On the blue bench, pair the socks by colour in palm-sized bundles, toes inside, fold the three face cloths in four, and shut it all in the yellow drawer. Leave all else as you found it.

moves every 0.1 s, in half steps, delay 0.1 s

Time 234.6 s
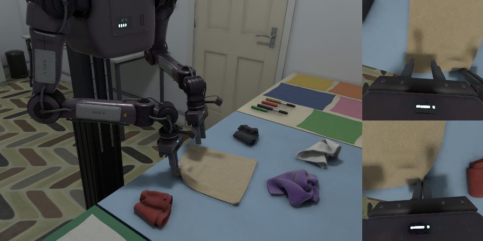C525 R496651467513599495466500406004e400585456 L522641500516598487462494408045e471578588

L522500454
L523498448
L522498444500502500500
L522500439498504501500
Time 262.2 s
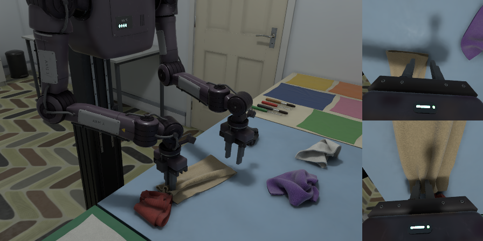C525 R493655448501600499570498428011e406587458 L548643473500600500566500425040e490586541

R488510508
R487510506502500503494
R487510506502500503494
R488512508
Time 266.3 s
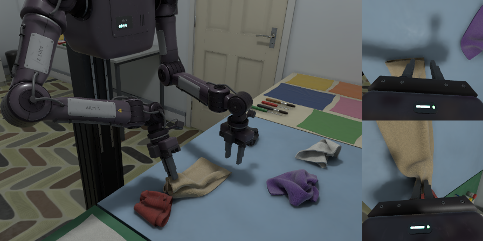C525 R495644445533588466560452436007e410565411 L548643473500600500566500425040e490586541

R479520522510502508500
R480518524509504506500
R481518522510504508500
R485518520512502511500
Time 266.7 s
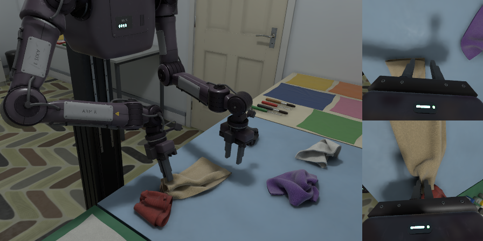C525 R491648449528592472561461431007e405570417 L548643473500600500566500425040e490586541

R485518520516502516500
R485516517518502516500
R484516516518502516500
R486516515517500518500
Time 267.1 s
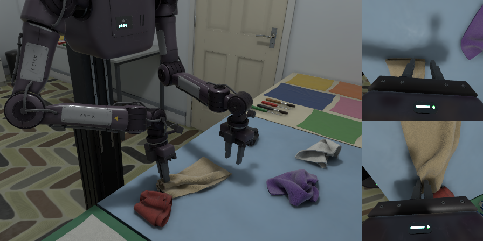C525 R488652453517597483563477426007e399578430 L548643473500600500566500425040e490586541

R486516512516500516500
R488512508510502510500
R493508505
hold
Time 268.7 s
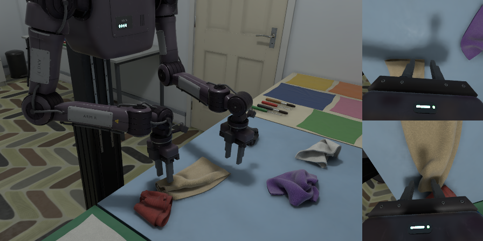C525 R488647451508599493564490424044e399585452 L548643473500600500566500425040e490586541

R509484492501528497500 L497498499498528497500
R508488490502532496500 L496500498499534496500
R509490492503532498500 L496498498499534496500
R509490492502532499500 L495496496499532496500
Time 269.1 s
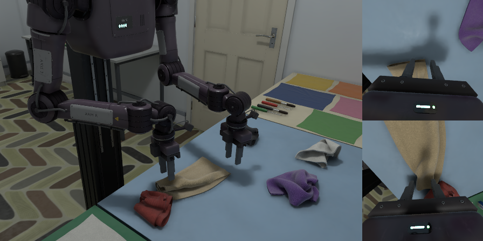C525 R490644449508599493548490413044e400586457 L547643472502600499549498413040e490586543

R509492492501532497500 L494496495499532496503
R510492490502532496500 L491498494501532497500
R510492490502532496500 L490498492501534497500
R510494490501532497500 L489496491498534497500
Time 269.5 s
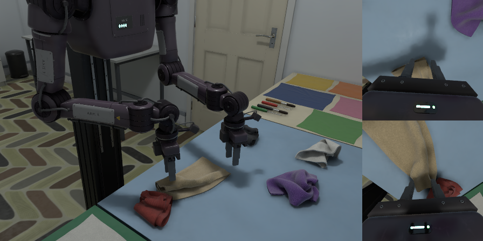C525 R493642447508599493524491403044e402586460 L546643471505600498526497403043e490586544

R509494489502532499500 L489494491498532497500
R509494489503532498500 L488494489499532496500
R510496490502532496500 L488496486501532497500
R512496489501532497500 L485496486499532498500
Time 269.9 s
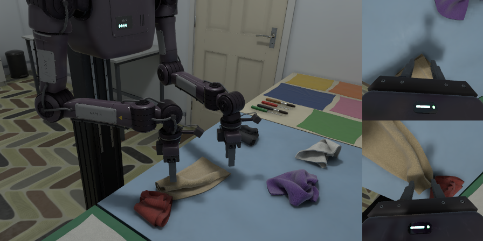C525 R495641444507599493499493400044e404586461 L544642468507600496500496400043e489586545

R512496489501532497500 L485494486498532497500
R512496489502532496500 L484494484499534496500
R512498489503530498500 L485494486499530496500
R508498494502518499500 L492496491499518498500
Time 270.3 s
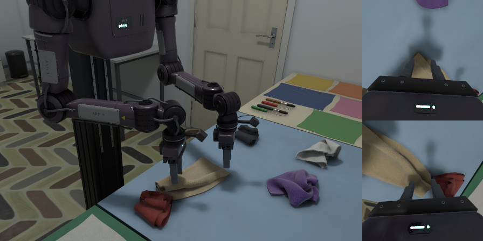C525 R498641442507599492474495404044e406587460 L541641464508599494474496403043e489586545

hold
L498498501
hold
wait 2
R475490481498494497500 L480502521503514501500
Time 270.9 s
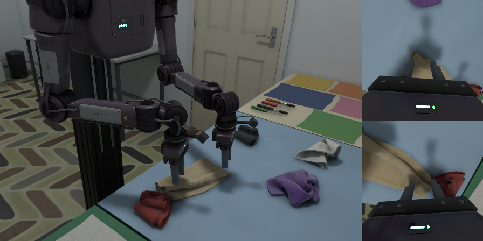C525 R499641441507599492469495405044e407587460 L540641464508599493470496405043e489586545

R451480461496490491500 L462506540505526504500
R446478457495490489500 L457510544505530504500
R454480464494488492500 L463514538505530504500
R464484469494488492500 L473520531505530504500
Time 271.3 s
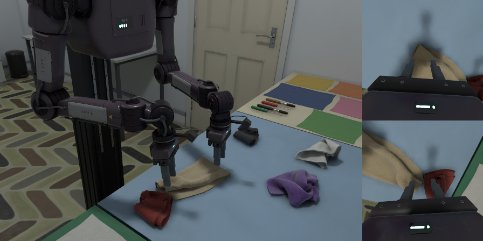C525 R491637434513599491475494403044e399586463 L534642470505600495455498411043e484587551

R473488475494490492500 L480522524506530505500
R482492484494490492500 L485524517506530505500
R487494492496490491500 L489526512505528504500
R493496497498494494500 L493530507504516502500
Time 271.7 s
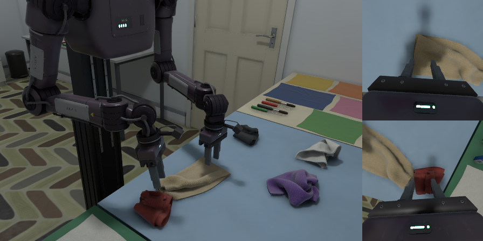C525 R485635429520597488483492402044e392584466 L529647475501600498435499424043e481587553

R497498499 L498532504
L501528502
L501520502
L498512501
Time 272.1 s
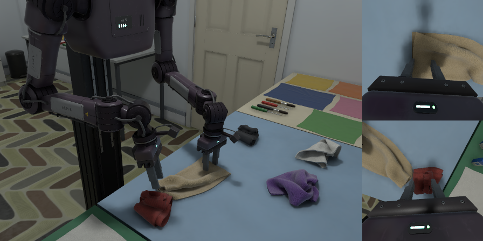C525 R484635428523597488485491401044e390583467 L528654476500600500430500429043e483587553

L498508501
L498508501
hold
hold
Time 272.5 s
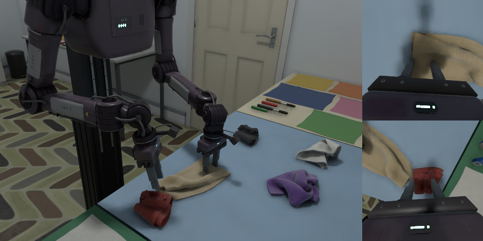C525 R484634428523597488485491401044e390583467 L529655476500600500430500429043e483587553

hold
L498508501500500500493
L497508499500500500490
hold
L494506499
hold
L496508501500500500490
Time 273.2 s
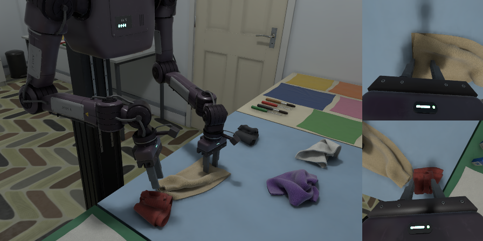C525 R484635428523597488485491401044e390583467 L528655475500600500430500429034e484587552

L496508501500500500490
L494506502500500500490
L494508502500500500490
L494508502500500500494
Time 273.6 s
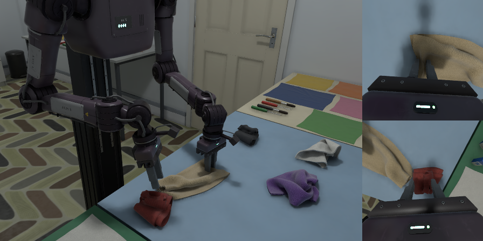C525 R484635428523597488485491401044e390583467 L528655475500600500430500429016e484587552

hold
L494508502501500502497
hold
L494508502
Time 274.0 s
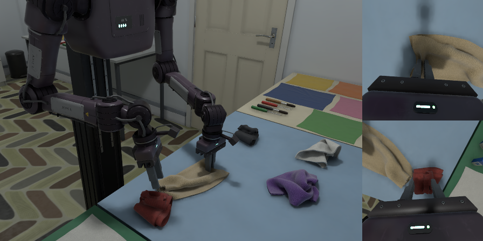C525 R484635428523597488485491401044e390583467 L528655474500600500430500429007e484587552

L493508500500500500500
hold
hold
hold
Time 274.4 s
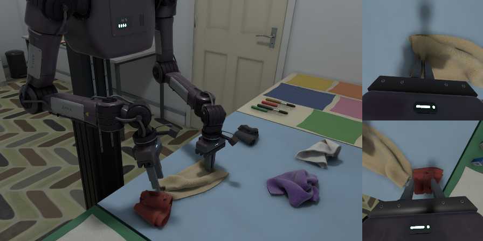C525 R484635428523597488485491401044e390583467 L527655474501600500430500429007e484587552

hold
L494480495495500496500
L494452487492500491500
L494438485492500488500
L496434483491500487500
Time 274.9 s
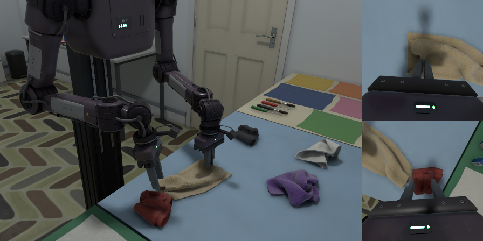C525 R484635428523597488485491401044e390584467 L527648472505600496430501429006e483587554

L498432482489500488500
L499432481490500490500
L499434481490500490500
L501434480492500488500
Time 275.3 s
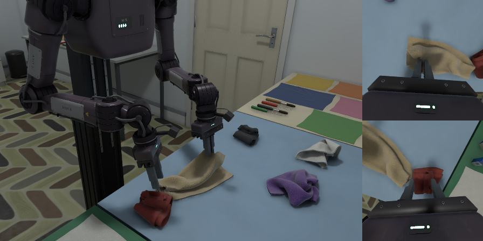C525 R484635428523597488485491401044e390583467 L526634468514598489430502429006e486587558

L501432477493500490500
L500432476492500491500e518498483
L502432474490500490500e519498482
L502432474492500488500e523498480
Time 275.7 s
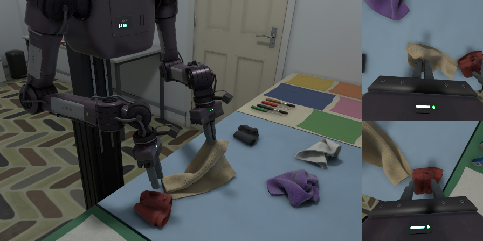C525 R484635428523597488485491401044e390583467 L527619462522596483430503428006e490586557

L504430473492500488500
L502430472490500490500
L502430472490500490500
L504428471492500488500
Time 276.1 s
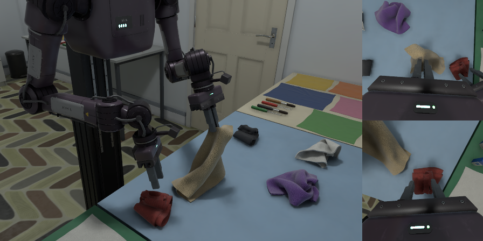C525 R484635428523597488485491401044e390583467 L527603456530592476431504428006e496586552

L505428468493500490500
L504434471492500491500
L502460482
L501486497
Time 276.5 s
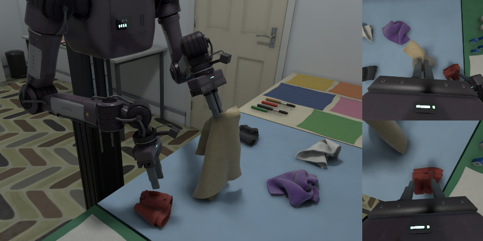C525 R484635428523597488485491401044e390583467 L529589449537588471431505428006e502584544

L499498503
L499500503499500498500
hold
L499498503
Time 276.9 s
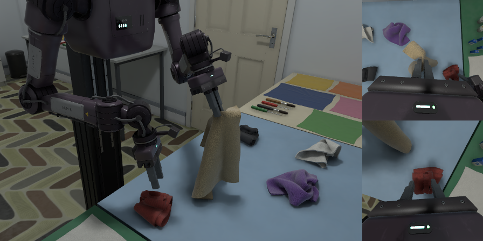C525 R484635428523597488485491401044e390583467 L529588449537588471431506428006e502583543

hold
hold
hold
hold
